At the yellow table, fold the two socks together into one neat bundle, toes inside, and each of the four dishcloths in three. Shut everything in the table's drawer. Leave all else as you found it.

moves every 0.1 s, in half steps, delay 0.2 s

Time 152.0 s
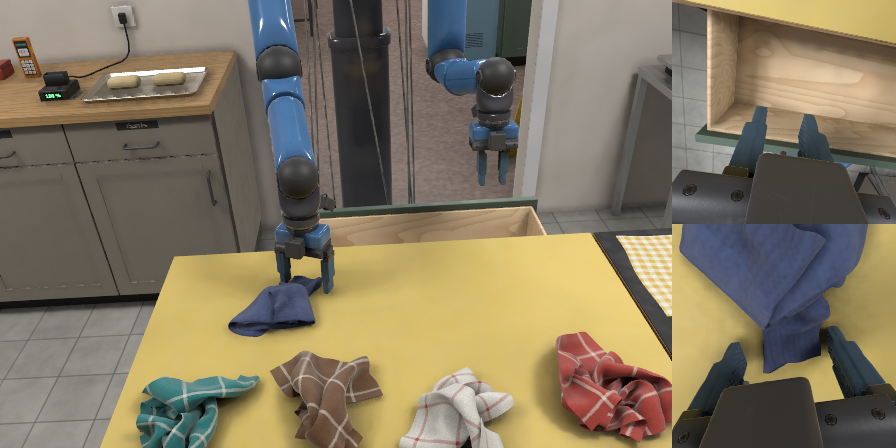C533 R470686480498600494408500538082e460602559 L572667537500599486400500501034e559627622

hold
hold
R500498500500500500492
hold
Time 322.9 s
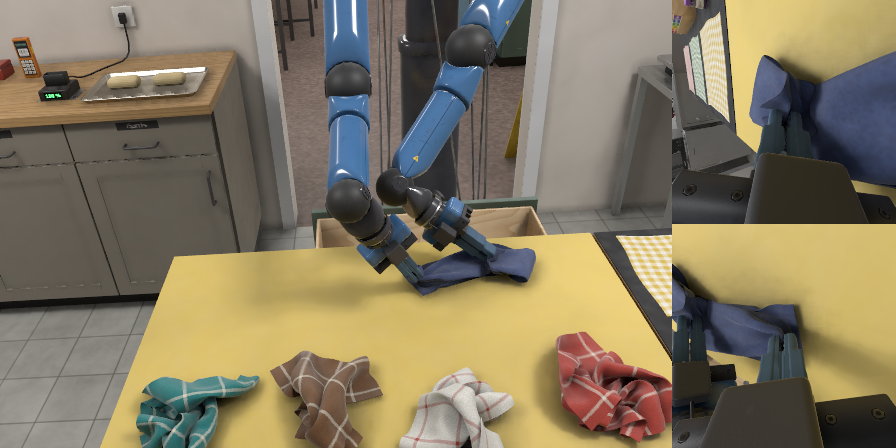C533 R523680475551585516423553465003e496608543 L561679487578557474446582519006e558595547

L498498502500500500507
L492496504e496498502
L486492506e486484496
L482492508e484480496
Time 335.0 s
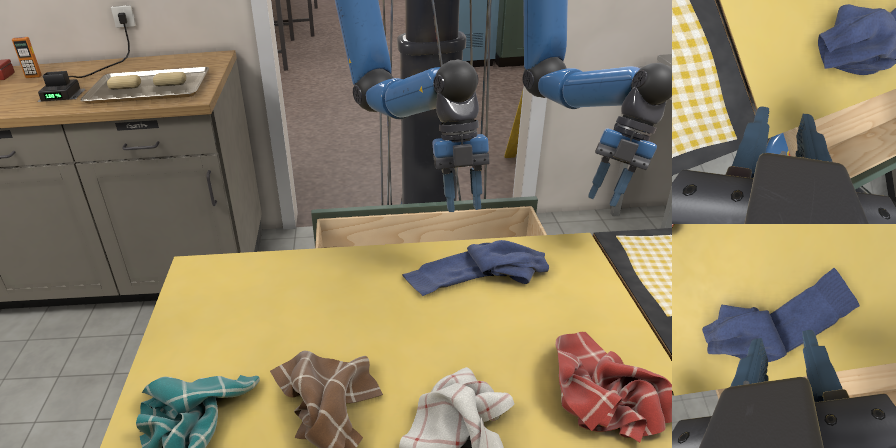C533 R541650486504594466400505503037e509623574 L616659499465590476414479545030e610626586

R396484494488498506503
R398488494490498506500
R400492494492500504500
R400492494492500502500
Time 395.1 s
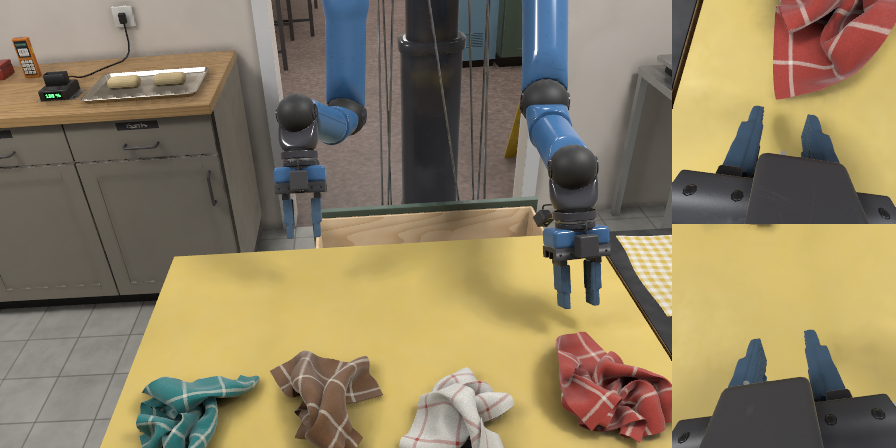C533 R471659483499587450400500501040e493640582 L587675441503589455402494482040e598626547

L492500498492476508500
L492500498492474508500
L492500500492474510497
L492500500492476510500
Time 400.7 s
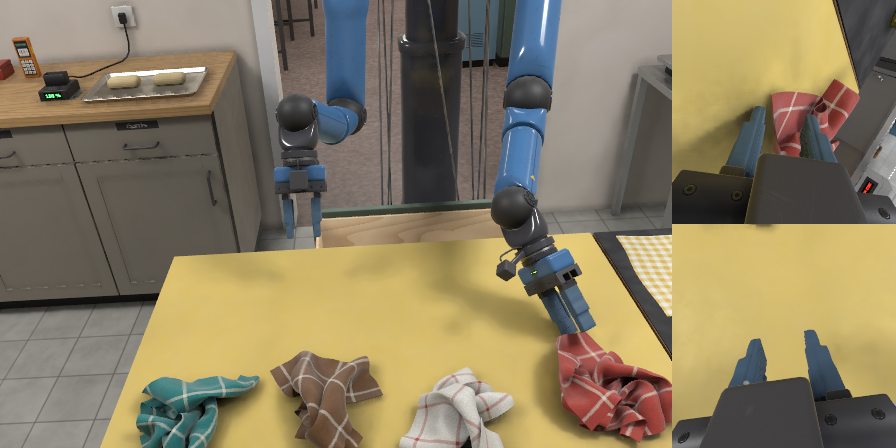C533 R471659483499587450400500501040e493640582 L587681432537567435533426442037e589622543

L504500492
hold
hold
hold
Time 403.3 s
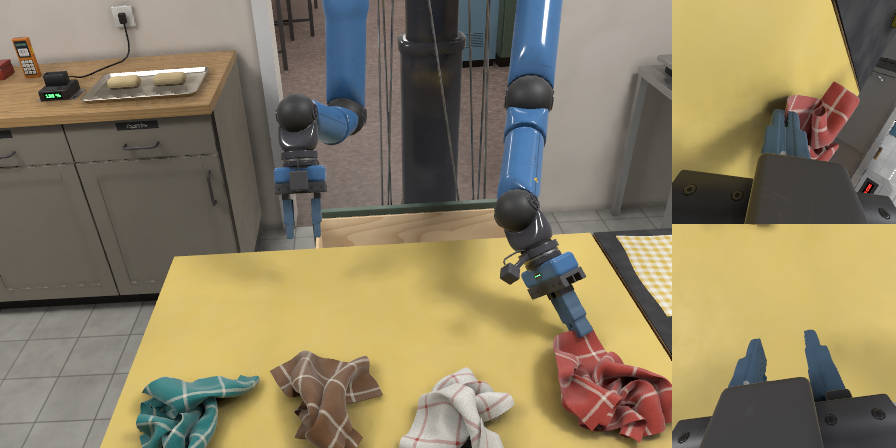C533 R471659483499587450400500501040e493640582 L587681431537567436533426442002e589622543

L500462508
L500464508
L500478504
hold
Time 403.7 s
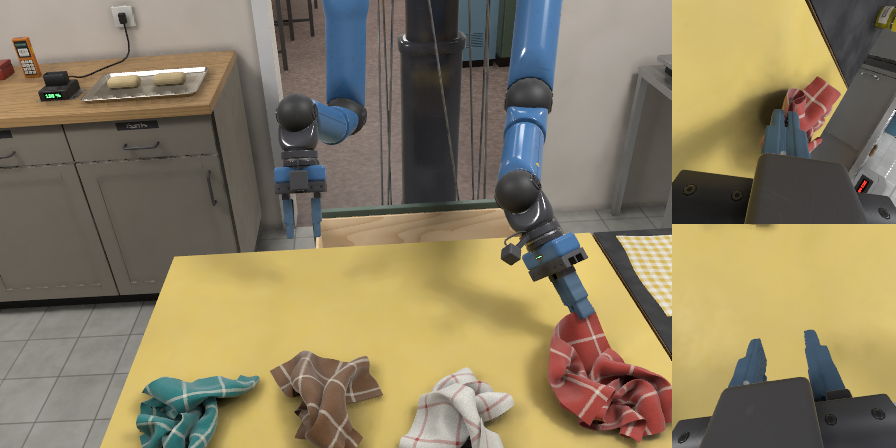C533 R471659483499587450400500501040e493640582 L587673433536567435533426442002e590624546

hold
hold
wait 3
R506496500498504494500 L498480506500504500500
R512492500494510488503 L494460514498510498500
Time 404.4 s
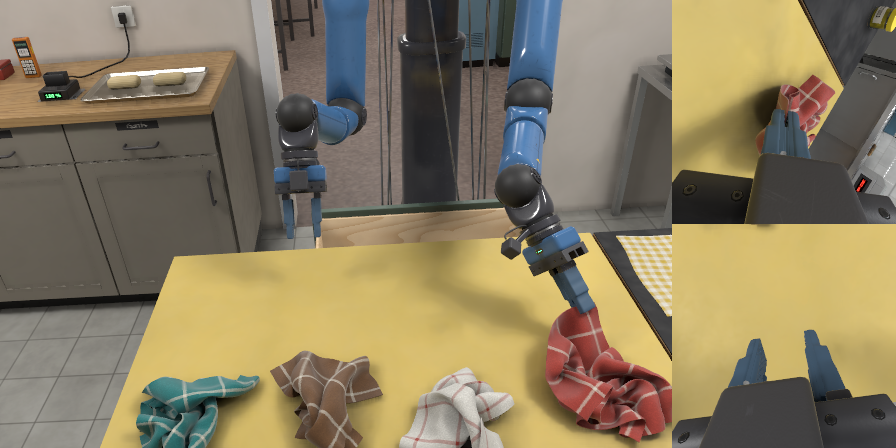C533 R471659483499587450400500501040e493640582 L587671433537567436533426442002e590625547

R518490502492516482500 L490440522498514498500
R524488502492518478504 L486426526498518498500
R526486502492518476500 L484420528496520500500
R526486502492516476500 L482418530496522500500
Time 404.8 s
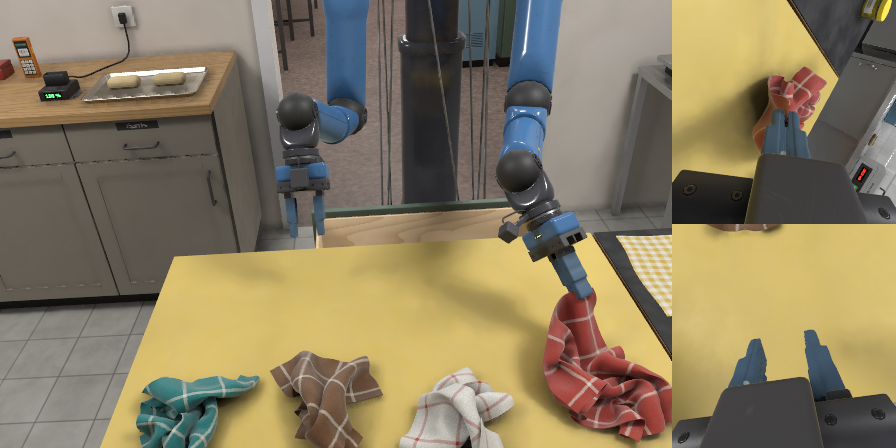C533 R474658483504584446401511510042e494640585 L586660437532566432527425440002e592629553

R526486500494514476500 L480418528496524498500
R528486502496512474500 L478416528494524498500
R530488504498510474500 L476414528494526498500
R530488506498510474500 L474414530492528498500
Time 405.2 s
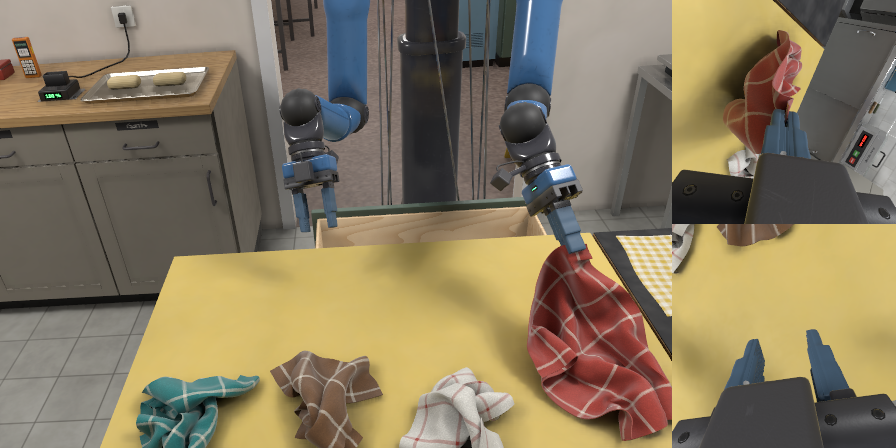C533 R479655483511580441406527520044e495641587 L582645443521564426518423439002e593632558

R532486508496510474500 L474414530492530498500
R532486508496508474500 L474412530490530500500
R532488508496508474500 L476412530490530500500
R530488508498508472500 L476414530490530500500
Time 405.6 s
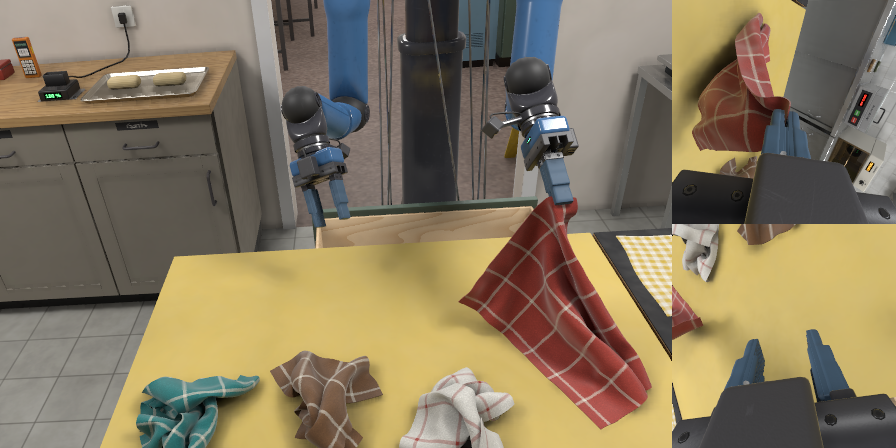C533 R486652484521576438415546526044e496641590 L577626449506559420504419441002e594633561

R530488506500508472500 L478414528490528502500
R530490506500508472500 L480414528490528502500
R532490506502506470500 L480414528490528502500
R532490506504504470500 L480414530490528504500
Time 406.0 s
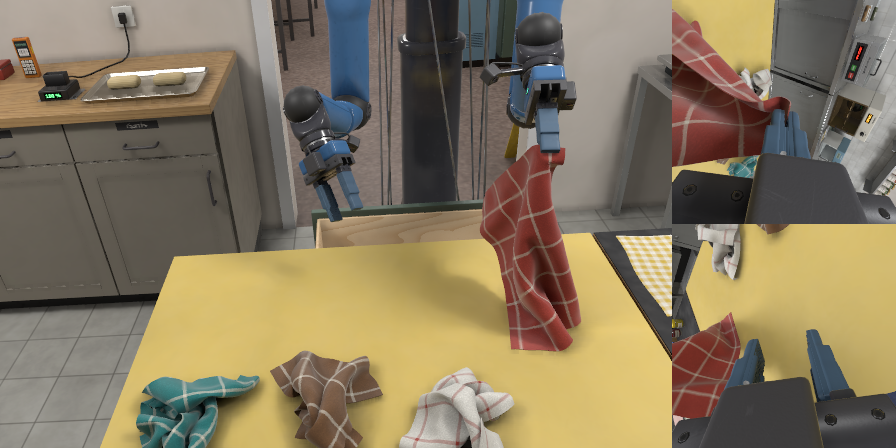C533 R493650485532569435428562531044e497641593 L572606456487553416492415448002e595633559

R530492506506504470500 L482412530490530504500
R528492506506504470500 L484416528490528504500
R524492506506502476500 L488434522492522504500
R516496504504500482500 L492456514494516502500
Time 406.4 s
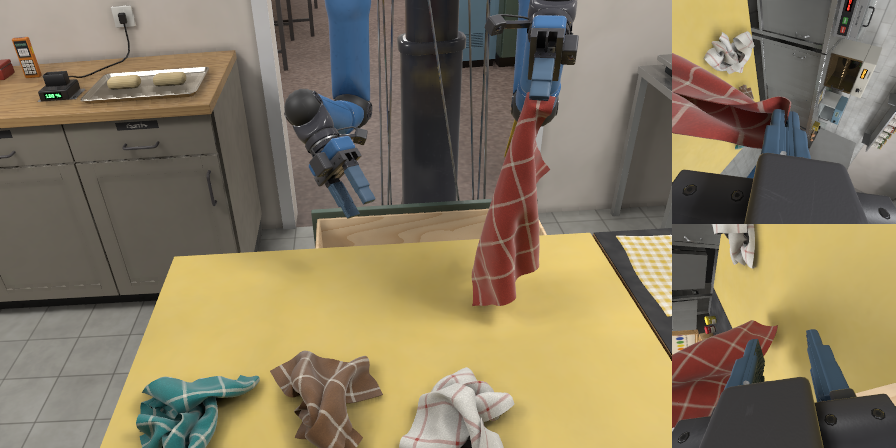C533 R500648487545562435446576535044e497642595 L567587463467546417483411458002e596629552

R508498502502500490500 L496478506
L498492502
hold
hold
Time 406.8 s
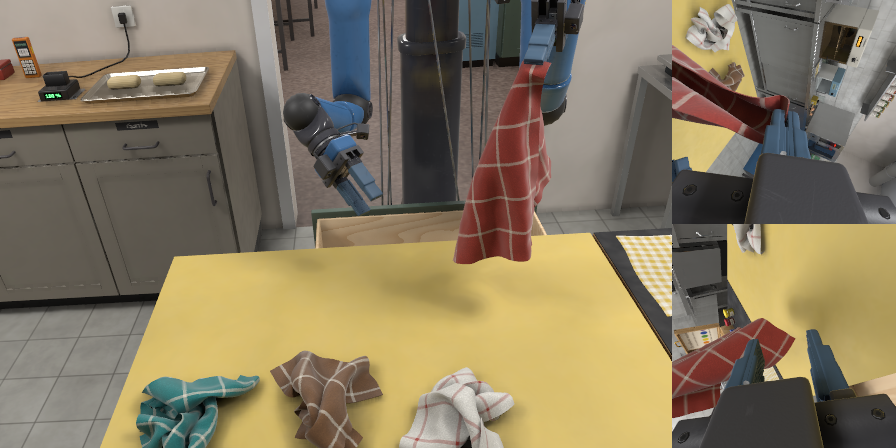C533 R503647487552557437457582539044e497642595 L566577467457541420480409464002e597625546

hold
hold
hold
hold
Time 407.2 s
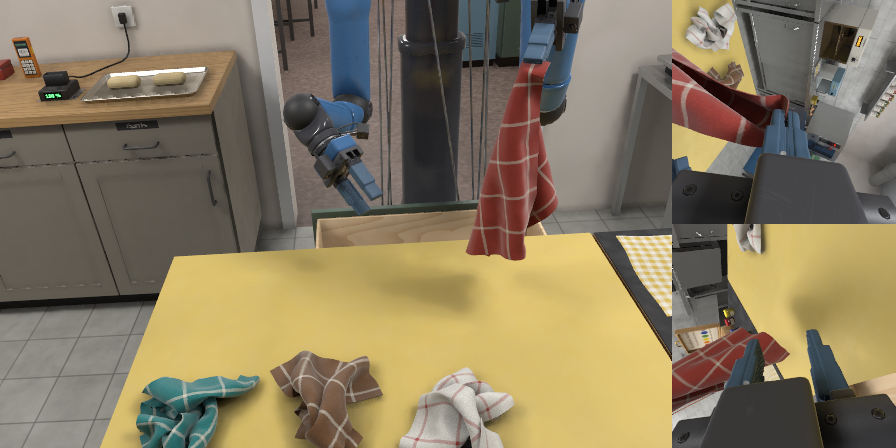C533 R503647488552557437457582539044e497642595 L565577467457541420480409464002e597625546

hold
hold
hold
hold
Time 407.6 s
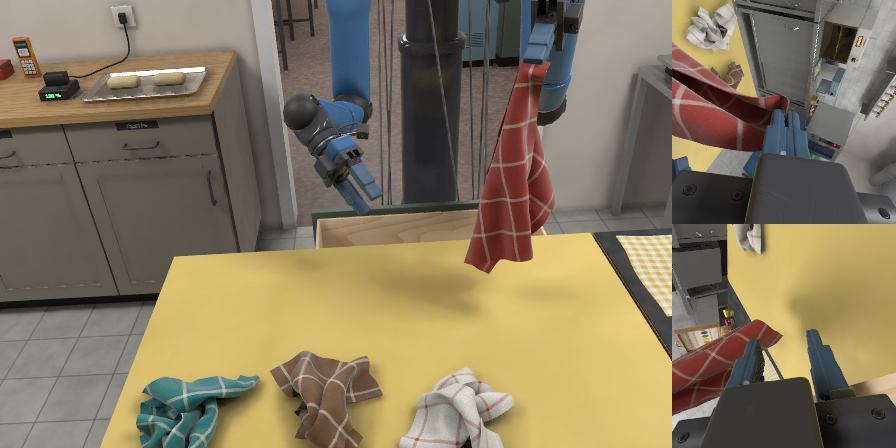C533 R503647487552557437457582539044e497642595 L565577467457541420480409464002e597625546

hold
hold
hold
hold
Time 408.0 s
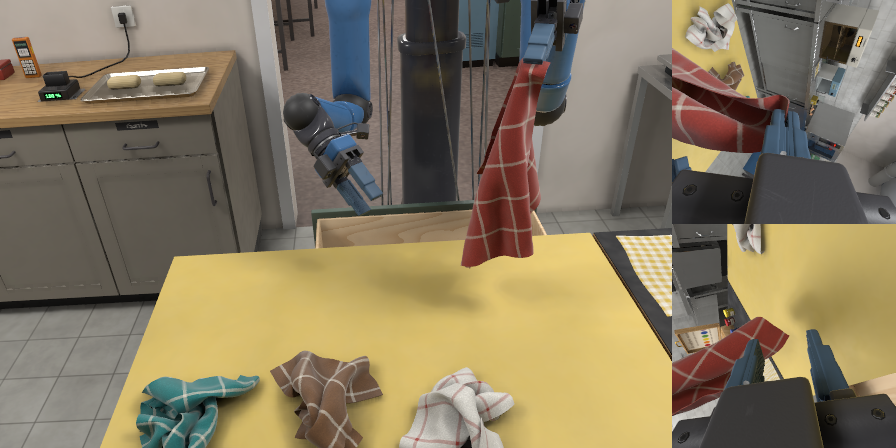C533 R503647487552557437457582539044e497642595 L565577467457541420480409464002e597625546

hold
hold
hold
hold
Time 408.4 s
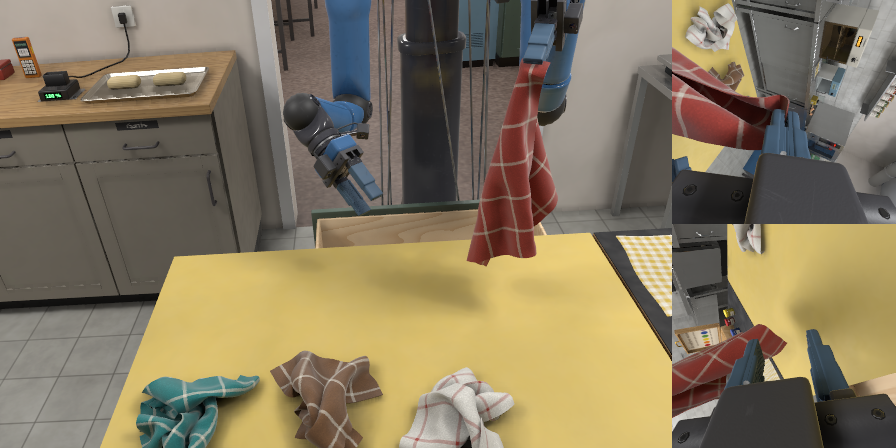C533 R503647487552557437457582539044e497642595 L565577467457541420480409464002e597625546

hold
hold
hold
hold
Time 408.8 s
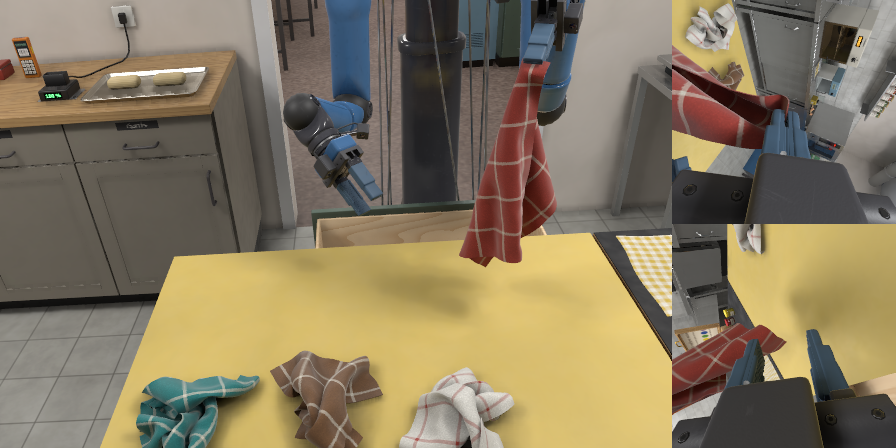C533 R503647487552557437457582539044e497642595 L565577467457541420480409464002e597625546

hold
hold
hold
hold
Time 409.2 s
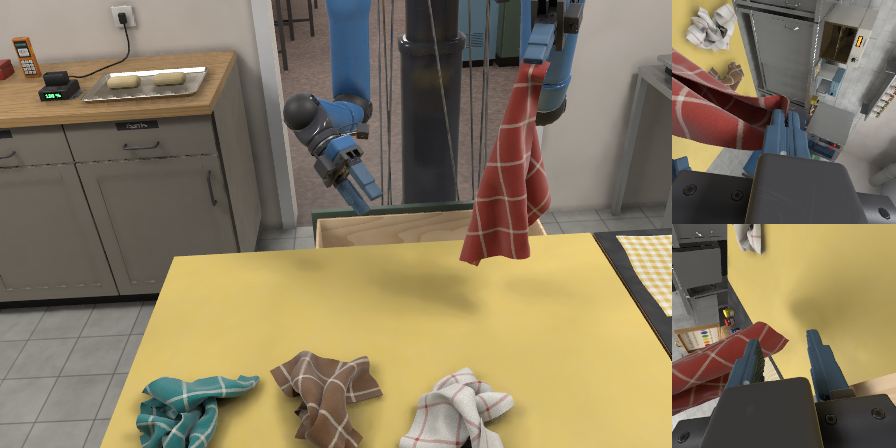C533 R503647487552557437457582539044e497642595 L565577467457541420480409464002e597625546

hold
hold
hold
hold
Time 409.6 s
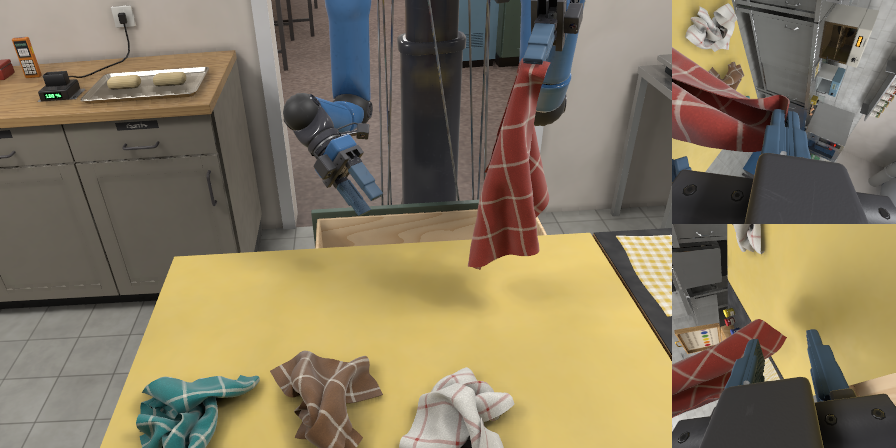C533 R503647487552557437457582539044e497642595 L565577467457541420480409464002e597625546

hold
hold
hold
hold
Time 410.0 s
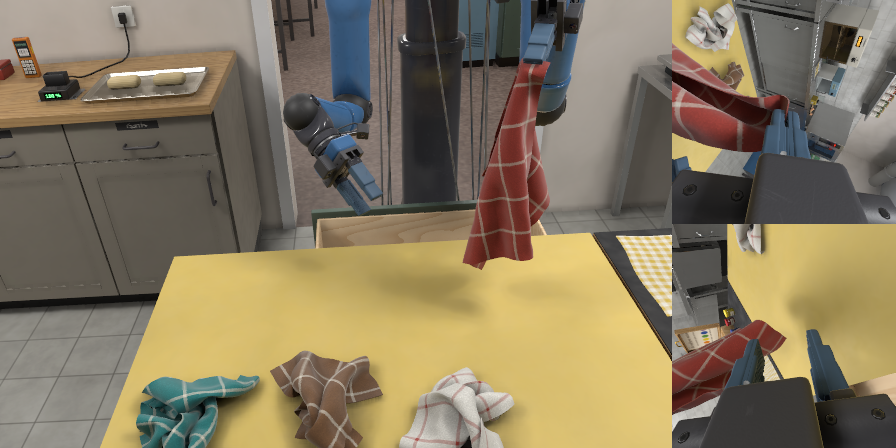C533 R503647487552557437457582539044e497642595 L565577467457541420480409464002e597625546

hold
hold
hold
hold
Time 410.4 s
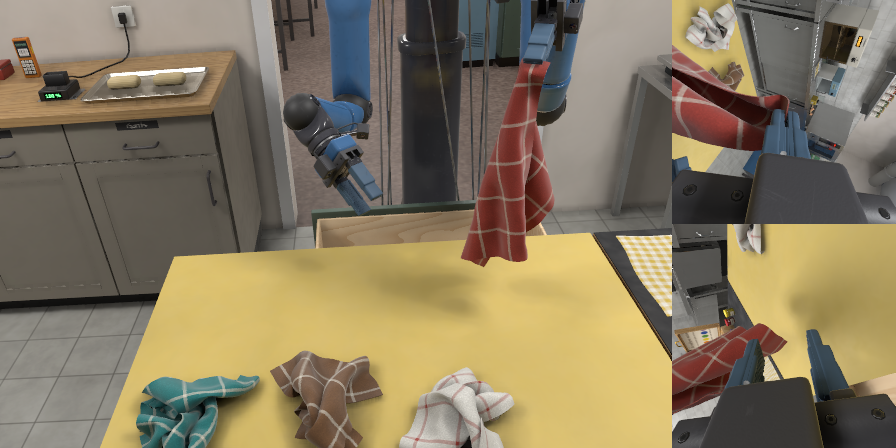C533 R503647487552557437457582539044e497642595 L565577467457541420480409464002e597625546

hold
hold
hold
hold
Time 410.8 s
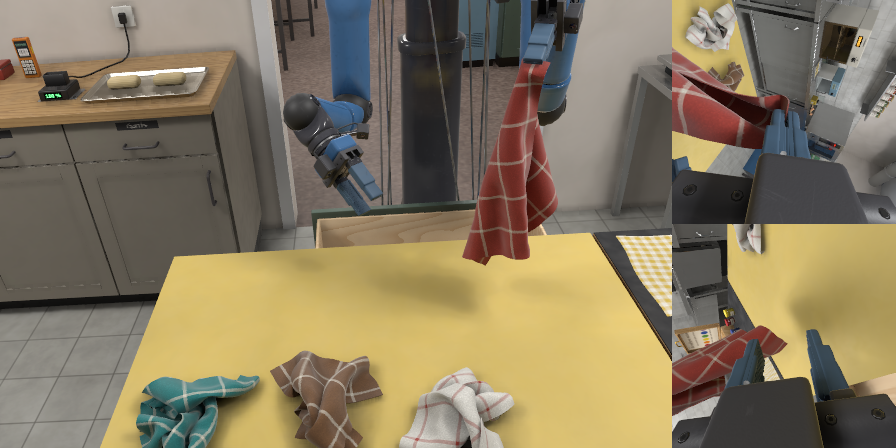C533 R503647487552557437457582539044e497642595 L565577467457541420480409464002e597625546

hold
hold
hold
hold
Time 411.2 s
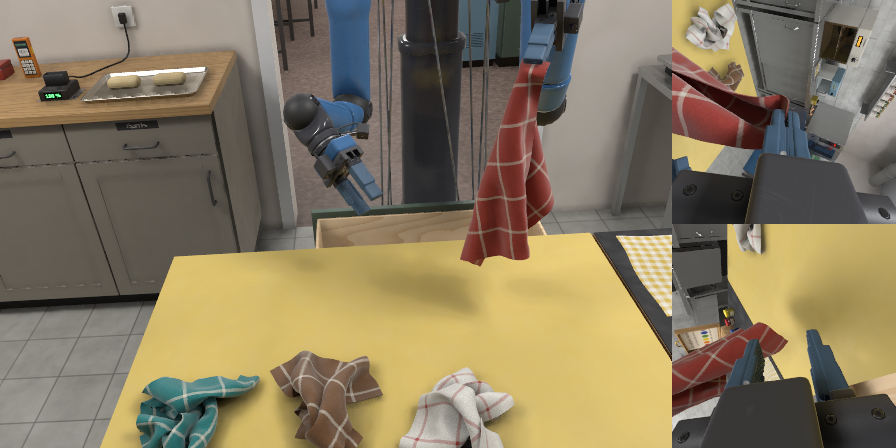C533 R503647487552557437457582539044e497642595 L565577467457541420480409464002e597625546

hold
hold
hold
hold
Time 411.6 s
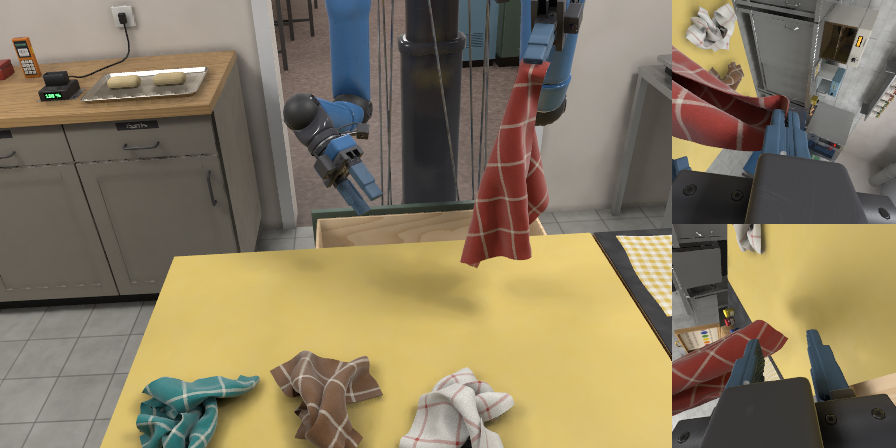C533 R503647487552557437457582539044e497642595 L565577467457541420480409464002e597625546

hold
hold
hold
hold
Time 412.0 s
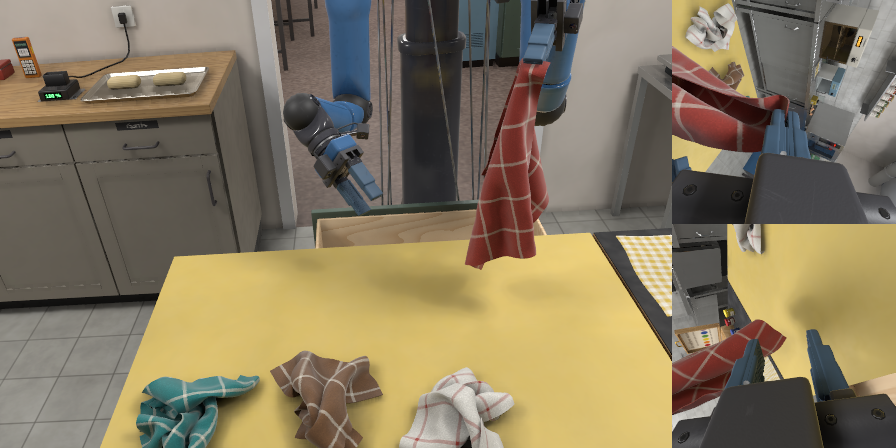C533 R503647487552557437457582539044e497642595 L565577467457541420480409464002e597625546

hold
hold
hold
hold
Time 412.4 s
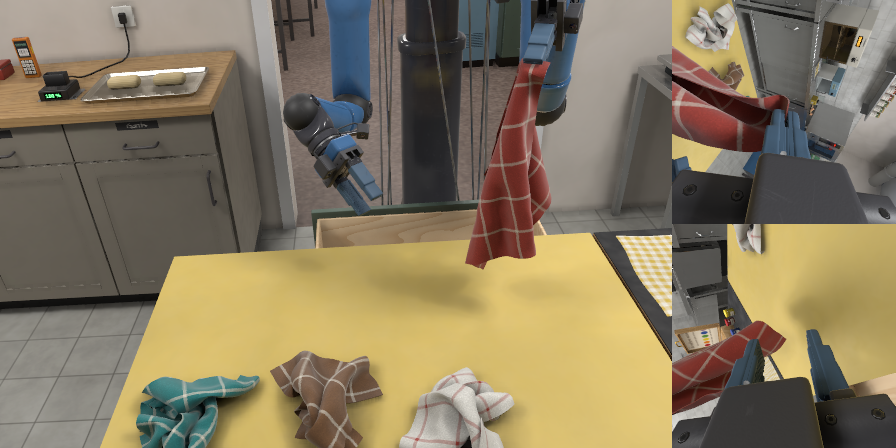C533 R503647487552557437457582539044e497642595 L565577467457541420480409464002e597625546

hold
hold
hold
hold
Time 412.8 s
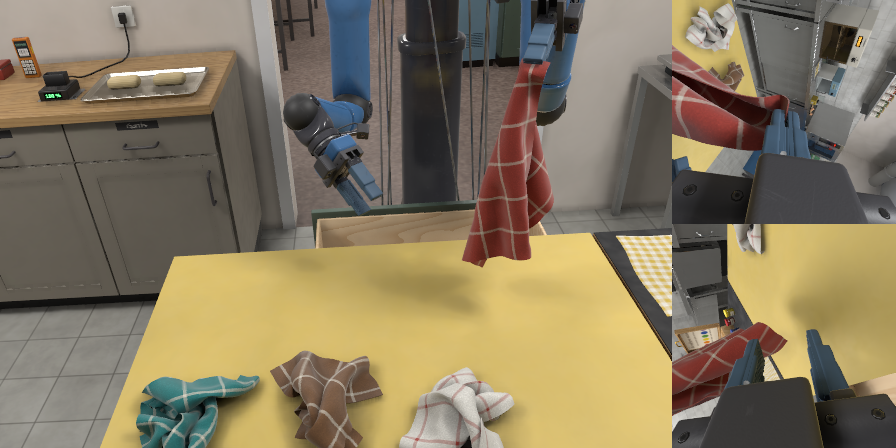C533 R503647487552557437457582539044e497642595 L565577467457541420480409464002e597625546

hold
hold
hold
hold
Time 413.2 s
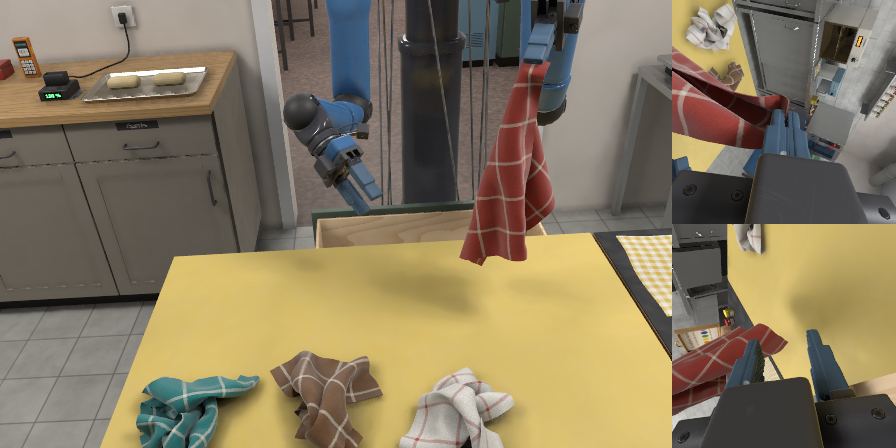C533 R503647487552557437457582539044e497642595 L565577467457541420480409464002e597625546

hold
hold
hold
hold
